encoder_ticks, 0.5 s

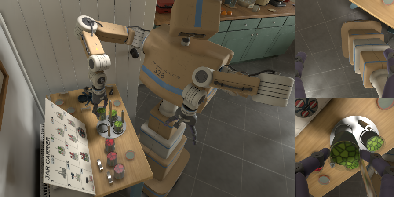R joints 113 28 -118 109 -68 13 -25, 375 -228 165, -1 0 -100, -97 -23 1, 46, tips 0 -32 146, 0 31 146. L joints 132 28 -107 129 -70 30 -80, 295 197 273, 0 0 -100, -1 -100 0, 126, tips 0 75 146, 0 -74 147. Torso joints 533. Base. Camera 817 322 955, -61 -37 -70, -60 79 10
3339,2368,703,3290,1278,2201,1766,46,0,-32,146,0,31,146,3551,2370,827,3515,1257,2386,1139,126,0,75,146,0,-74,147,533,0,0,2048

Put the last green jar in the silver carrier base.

3232,2344,666,3251,1341,2097,1688,32,0,-16,142,0,7,139,3551,2372,827,3517,1258,2386,1141,126,0,75,146,0,-74,147,533,0,0,2048
